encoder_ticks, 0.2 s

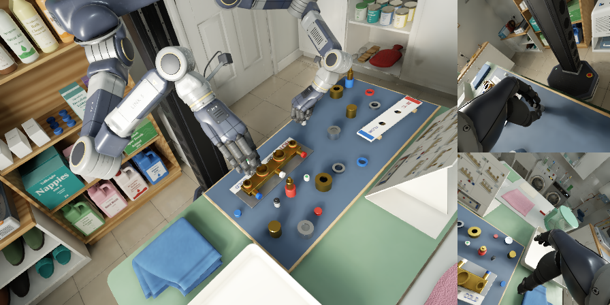R joints 42 68 -66 112 44 -99 51, 493 -153 301, 0 0 -100, 100 0 0, 96, tips 15 -12 123, 21 106 124, 4 106 125, -13 107 122, -28 104 102. L joints 65 64 -108 82 102 -78 -108, 355 236 47, 0 0 -100, 54 84 0, 11, tips 15 -32 124, 24 -58 126, 6 -58 125, -10 -40 66, -22 -40 59. Torso joints 706. Base. Camera 894 -388 780, -62 33 -71, 64 74 -22
2521,2820,1300,3325,2546,925,2629,96,15,-12,123,21,106,124,4,106,125,-13,107,122,-28,104,102,2790,2771,817,2983,3210,1159,824,11,15,-32,124,24,-58,126,6,-58,125,-10,-40,66,-22,-40,59,706,0,0,2048

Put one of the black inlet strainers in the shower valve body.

2521,2820,1300,3325,2546,926,2629,96,15,-12,123,21,106,124,4,106,125,-13,107,122,-28,104,102,2783,2781,831,2999,3215,1151,844,0,16,-45,121,24,-56,125,6,-53,124,-10,-40,63,-21,-40,57,706,0,0,2048
